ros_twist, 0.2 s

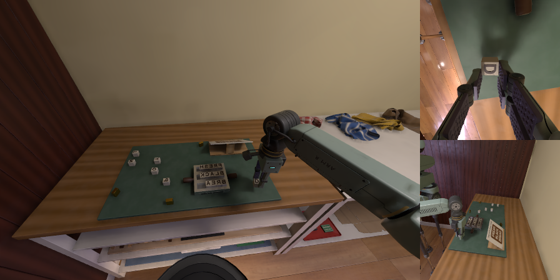R 539 -236 68, 0 0 -100, 98 -20 0, 23. Base. Camera 242 -10 514, 78 -9 -62, -11 -99 0

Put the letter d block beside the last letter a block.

twist: {linear: {x: 0.011, y: 0.086, z: 0.077}, angular: {x: -0.01, y: -0.01, z: -1.10}}
gripper: {position: 0.000}
cmd_vel: {linear: {x: 0.000, y: 0.000}, angular: {z: 0.00}}
